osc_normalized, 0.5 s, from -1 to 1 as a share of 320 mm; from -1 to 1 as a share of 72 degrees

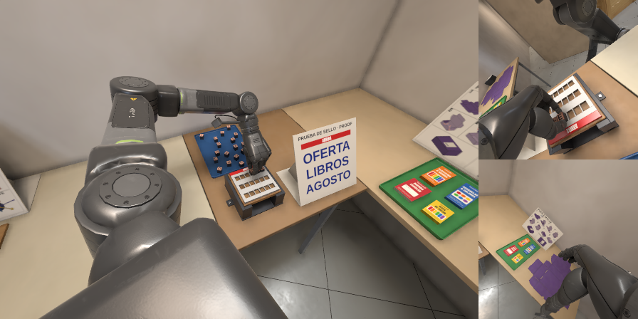R 539 -216 646, 0 0 -100, 100 0 0, 96, tips 15 -12 123, 21 106 124, 4 106 125, -13 107 122, -28 104 102. L 348 387 104, 0 0 -100, 22 98 0, 5, tips 15 -33 124, 16 -60 125, 7 -45 63, -10 -43 56, -22 -42 51. Base. Head 52 47. Camera 41 65 624, 42 54 -73, 79 -61 0

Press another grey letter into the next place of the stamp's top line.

[-0.001, 0.000, 0.000, 0.000, 0.000, 0.000, -1.00, 0.000, 0.000, 0.000, 0.000, 0.000, 0.000, 0.000, 0.000, 0.000, 0.000, 0.000, 0.000, 0.000, 0.000, 0.000, -0.002, 0.000, -0.038, 0.000, 0.000, 0.000, 1.00, 0.001, -0.011, -0.006, 0.003, 0.012, -0.004, 0.000, 0.000, 0.000, 0.000, 0.000, 0.000, 0.000, 0.000, 0.000, 0.000, 0.000, 0.000, 0.000, 0.000]
